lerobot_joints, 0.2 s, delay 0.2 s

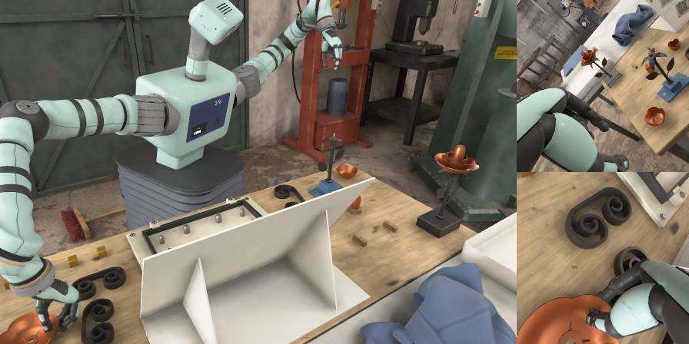R joints 109 116 -128 75 152 -80 -80, 327 -667 16, -17 -39 -91, 35 84 -42, 0, tips 13 34 104, 17 44 104, 4 44 104. L joints 107 115 -49 118 150 -98 44, 404 320 332, 0 0 -100, -91 42 0, 20, tips 13 -17 104, 13 -62 105, 6 -36 62. Torso joints 138. Base. Camera 891 -830 576, -49 73 -47, 83 56 1
{"right_j1.pos": 109.4, "right_j2.pos": 116.1, "right_j3.pos": -127.5, "right_j4.pos": 74.5, "right_j5.pos": 151.6, "right_j6.pos": -79.9, "right_j7.pos": -79.8, "right_grip.pos": 0, "right_thumb_x.pos": 12.8, "right_thumb_y.pos": 34.5, "right_thumb_z.pos": 103.8, "right_index_x.pos": 17.2, "right_index_y.pos": 43.9, "right_index_z.pos": 104.3, "right_middle_x.pos": 3.9, "right_middle_y.pos": 44.0, "right_middle_z.pos": 104.4, "left_j1.pos": 107.0, "left_j2.pos": 114.9, "left_j3.pos": -48.7, "left_j4.pos": 117.6, "left_j5.pos": 149.6, "left_j6.pos": -98.2, "left_j7.pos": 44.4, "left_grip.pos": 25, "left_thumb_x.pos": 13.0, "left_thumb_y.pos": -16.7, "left_thumb_z.pos": 104.2, "left_index_x.pos": 12.8, "left_index_y.pos": -62.3, "left_index_z.pos": 105.4, "left_middle_x.pos": 5.6, "left_middle_y.pos": -36.2, "left_middle_z.pos": 62.1, "t1.pos": 138.0, "forward.pos": 0.0, "left.pos": 0.0, "turn_left.pos": 0.0}

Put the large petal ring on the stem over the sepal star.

{"right_j1.pos": 93.9, "right_j2.pos": 116.0, "right_j3.pos": -113.2, "right_j4.pos": 77.1, "right_j5.pos": 150.3, "right_j6.pos": -77.7, "right_j7.pos": -78.7, "right_grip.pos": 0, "right_thumb_x.pos": 14.2, "right_thumb_y.pos": 47.8, "right_thumb_z.pos": 98.9, "right_index_x.pos": 16.4, "right_index_y.pos": 35.4, "right_index_z.pos": 100.7, "right_middle_x.pos": 4.2, "right_middle_y.pos": 39.3, "right_middle_z.pos": 102.2, "left_j1.pos": 106.9, "left_j2.pos": 115.0, "left_j3.pos": -48.8, "left_j4.pos": 117.6, "left_j5.pos": 149.5, "left_j6.pos": -98.0, "left_j7.pos": 44.2, "left_grip.pos": 25, "left_thumb_x.pos": 13.3, "left_thumb_y.pos": -17.2, "left_thumb_z.pos": 104.2, "left_index_x.pos": 12.8, "left_index_y.pos": -61.5, "left_index_z.pos": 105.3, "left_middle_x.pos": 5.7, "left_middle_y.pos": -36.2, "left_middle_z.pos": 62.2, "t1.pos": 138.5, "forward.pos": -0.1, "left.pos": -0.2, "turn_left.pos": 0.0}
